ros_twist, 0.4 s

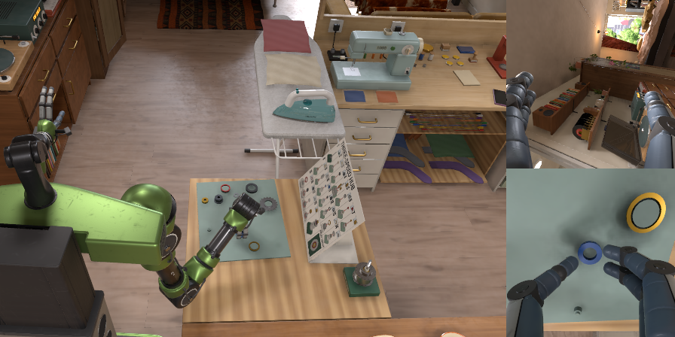R 431 -459 789, 0 0 -100, -98 -18 0, 29, tips 0 -23 146, 12 23 146, -12 23 146. L 643 221 1176, 95 0 32, 32 0 -95, 126, tips 0 75 145, 12 -74 147, -12 -74 147. Base. Camera -622 -440 2203, 70 -3 -71, 3 -100 7

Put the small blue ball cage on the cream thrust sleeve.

right_twist: {linear: {x: 0.001, y: -0.003, z: -0.023}, angular: {x: 0.00, y: 0.00, z: 0.00}}
right_gripper: {position: 0.029}
right_thumb: {thumb_x: 0.000, thumb_y: 0.000, thumb_z: 0.000}
right_index: {index_x: 0.000, index_y: 0.000, index_z: 0.000}
right_middle: {middle_x: 0.000, middle_y: 0.000, middle_z: 0.000}
left_twist: {linear: {x: 0.000, y: 0.000, z: 0.000}, angular: {x: 0.00, y: 0.00, z: 0.00}}
left_gripper: {position: 0.126}
left_thumb: {thumb_x: 0.000, thumb_y: 0.000, thumb_z: 0.000}
left_index: {index_x: 0.000, index_y: 0.000, index_z: 0.000}
left_middle: {middle_x: 0.000, middle_y: 0.000, middle_z: 0.000}
cmd_vel: {linear: {x: 0.000, y: 0.000}, angular: {z: 0.000}}
